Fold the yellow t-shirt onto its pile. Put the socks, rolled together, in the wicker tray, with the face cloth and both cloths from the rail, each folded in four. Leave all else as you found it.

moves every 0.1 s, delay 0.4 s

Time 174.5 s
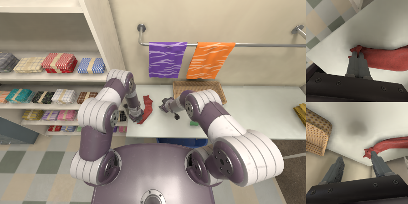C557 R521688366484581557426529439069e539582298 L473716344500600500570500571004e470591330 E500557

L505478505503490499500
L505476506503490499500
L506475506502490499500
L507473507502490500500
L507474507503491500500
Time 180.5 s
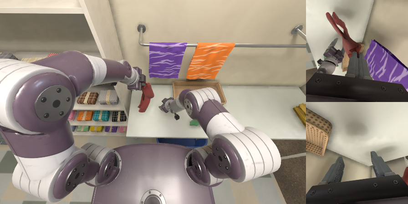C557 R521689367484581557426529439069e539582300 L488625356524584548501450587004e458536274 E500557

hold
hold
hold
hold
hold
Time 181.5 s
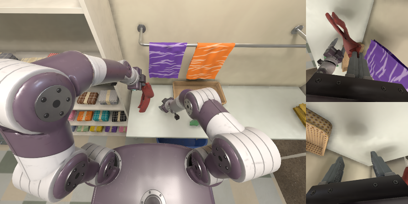C557 R521689367484581557426529439069e539582300 L488625356524584548501450587004e458536274 E500557

hold
hold
hold
hold
hold
hold
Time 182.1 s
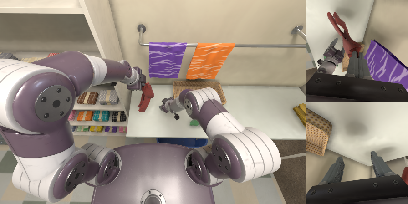C557 R521689367484581557426529439069e539582300 L488625356524584548501450587004e458536274 E500557

hold
hold
hold
hold
hold
hold
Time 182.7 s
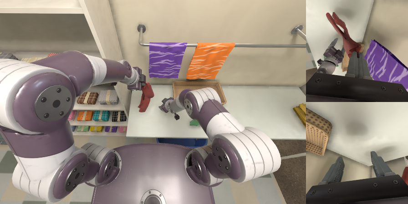C557 R521689367484581557426529439069e539582300 L488625356524584548501450587004e458536274 E500557

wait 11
R500499502502497499500
R500498508506491496500
R500496516510483492500e502505509
R499495523515476488500e504506516
R496494527520469485500e505509520
R491493528525462482500e508513522
R485492525530456480500e510516525
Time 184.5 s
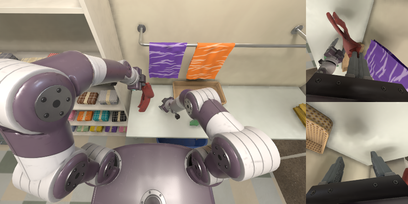C557 R521689368483579559431533436069e539583300 L488625356524584548501450587004e458536274 E500557

R479491520535452479500e512520527
R474491512540451479500e513524526
R471492502544451480500e513529523 Le500501499
R472493490548453483500e515533521 Le500499500
R475494480550455487500e515535519 Le500498501
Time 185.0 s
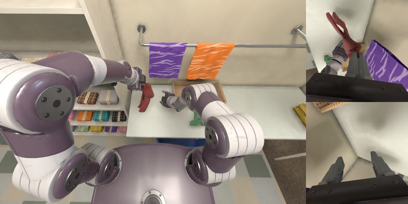C557 R518686382464561570490573432069e543588311 L488625356524584548501450587004e458536274 E500557

R480496471550459491500e514536516 Le500498501
R485497466550464495500e513536512 Le500498501
R491498463548469499500e511535509 Le500498501
R496499462544474502500e509533507 Le500498501
R500499462539479505500e508530504 Le500498501
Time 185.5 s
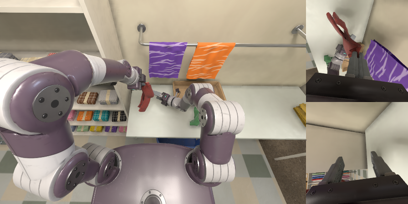C557 R504682382422527556546586523069e549602323 L488624356525584548501450587004e458535274 E500557

R503500465533483507500 L500499499
R505500471526486507500
R505500477520490506500e504517502
R503500485513494505500e503510504 Le500501500
R501500492506497503500
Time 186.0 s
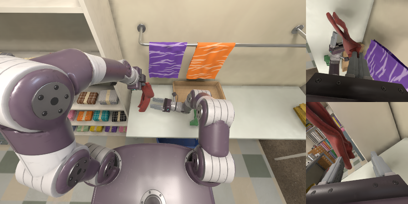C557 R499682363402498519517531594069e554619327 L488625356525584548501450587004e458535274 E500557

R500499497
R500499498
hold
hold
hold
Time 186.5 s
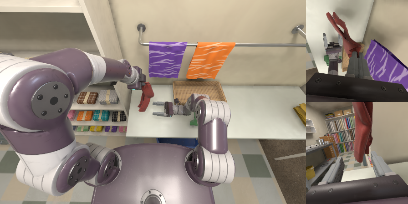C557 R501682353401486501501500600069e556626327 L488624356524584548501450587004e458534274 E500557

hold
R499499499
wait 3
R496499504500500500511
R492499509500500500521
R489499509
R486498506
R481498502
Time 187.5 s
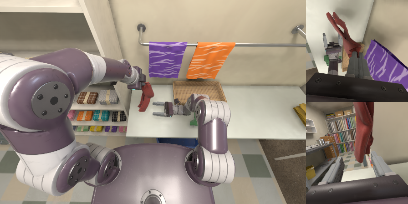C557 R501682353401486501501500600069e556626327 L488624356524584548501450587004e458534274 E500557

R475497500
R470496499
R469496499
R474497499
R481498499
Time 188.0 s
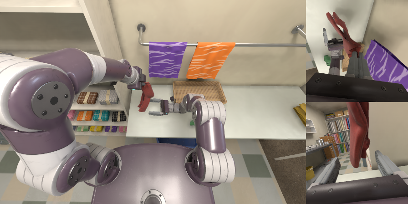C557 R493681357401486500500500600090e551627328 L488624356524584548501450587004e458534274 E500557

R490498499
hold
hold
R501499499500500500497
R500499499500500500497
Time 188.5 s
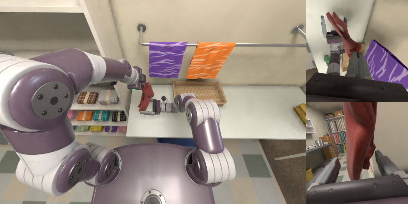C557 R480680357401486501501500600090e542626328 L488624356524584548501450587004e458534274 E500557

R500499499500500500497
hold
R500500499501500500497
hold
R500499499500500500497
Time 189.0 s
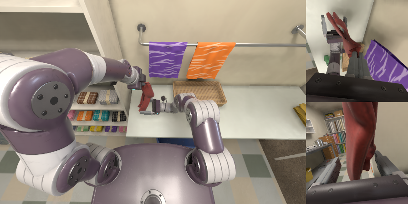C557 R480680357401486501501500600084e541625328 L488624356524584548501450587004e458534274 E500557

hold
R501499499500500500497
hold
R500499499500500500497
hold
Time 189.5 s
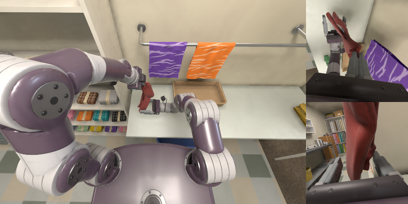C557 R480680357401486501501500600078e541626328 L488624356524584548501450587004e458534274 E500557

R500499499500500500497
hold
R500499499500500500497
hold
R500499499500500500497
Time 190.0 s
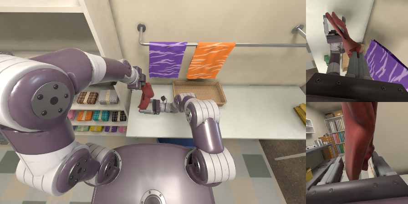C557 R480680357401486501501500600069e541626328 L488624356524584548501450587004e458534274 E500557

hold
R500499499500500500497
hold
R500500499500500500497
hold
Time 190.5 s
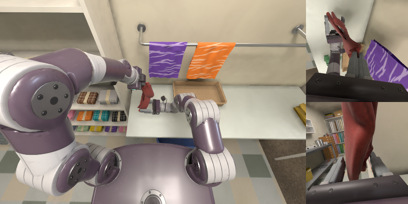C557 R480680357401486501501500600063e541625328 L488624356524584548501450587004e458534274 E500557

R500499499501500500497
hold
R500499499500500500497
hold
R500499499500500500497
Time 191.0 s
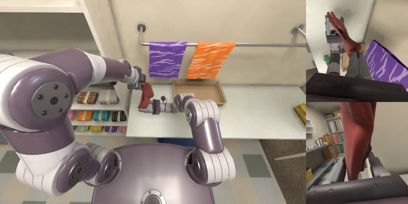C557 R480680357401486501501500600054e541626328 L488624356524584548501450587004e458534274 E500557

hold
R500499499500500500497
hold
R500499499500500500497
hold
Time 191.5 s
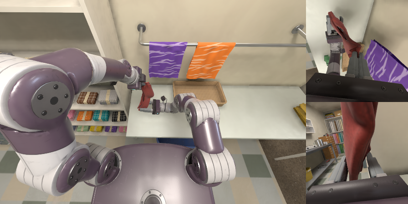C557 R480680357401486501501500600048e541626328 L488624356524584548501450587004e458534274 E500557

R500499499500500500497
hold
R500499499500500500497
hold
R501499499500500500497
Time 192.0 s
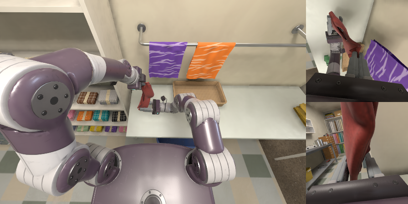C557 R480680357401486501501500600039e541626328 L488624356524584548501450587004e458534274 E500557

hold
R500499499500500500497
hold
R500500499501500500497
hold
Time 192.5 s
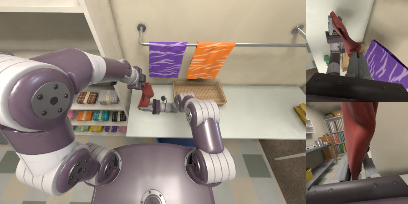C557 R480680357401486501501500600033e541625328 L488624356524584548501450587004e458534274 E500557

R500499499500500500497
hold
R500499498500500500497
hold
R500499499
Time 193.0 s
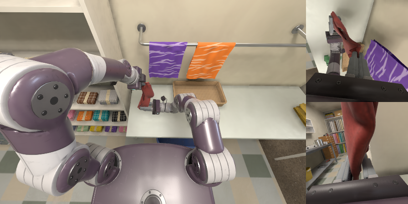C557 R480680357401486501501500600024e541626328 L488624356524584548501450587004e458534274 E500557

R500499500500500500497
R500499499500500500497
R500499499500500500497
hold
R500499499500500500497
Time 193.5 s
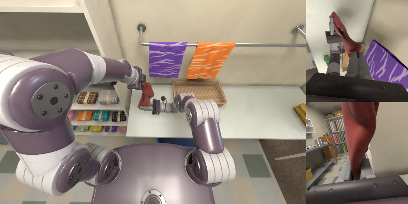C557 R480680357401486501501500600018e541625328 L488624356524584548501450587004e458534274 E500557

hold
R500499499500500500497
hold
R500500499500500500497
hold
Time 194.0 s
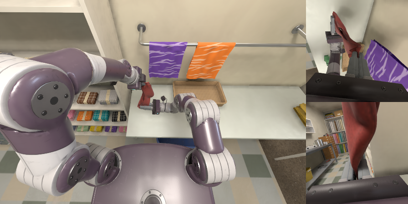C557 R480680357401486501501500600012e541625328 L488624356524584548501450587004e458534274 E500557

hold
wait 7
R500499499486498500500 L496500498
R500499499472496500500 L491501498
R500499499466495500500 L489503497
R500499499465496499500 L488506496
